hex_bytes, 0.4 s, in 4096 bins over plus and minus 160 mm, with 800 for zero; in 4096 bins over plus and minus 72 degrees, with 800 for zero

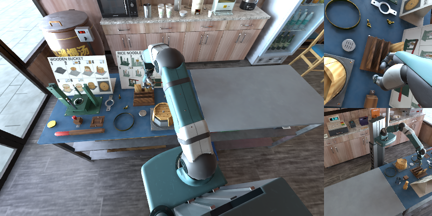R -57 675 636, 55 80 -24, -73 60 32, 11, tips 18 53 119, 23 78 97, 4 80 102. Base. Head -19 56. Camera 835, 0 83 56, 100 0 0

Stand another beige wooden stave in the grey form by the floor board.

6A492C71A7F956C4A1E15800800800800800800800800800800800800800800
